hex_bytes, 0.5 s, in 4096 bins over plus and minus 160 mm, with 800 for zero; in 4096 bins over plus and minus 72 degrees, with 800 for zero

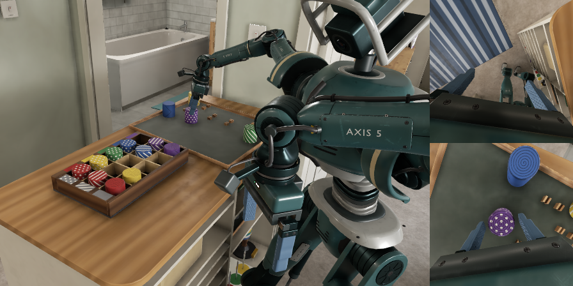R -65 590 1441, -25 97 -2, -9 0 100, 72. L 104 406 455, 0 100 0, -31 0 95, 110. Base. Camera 659, 3 46 89, 100 -6 0

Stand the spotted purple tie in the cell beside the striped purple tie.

7FA7FA7F880080080090C800800800800800800000800800800
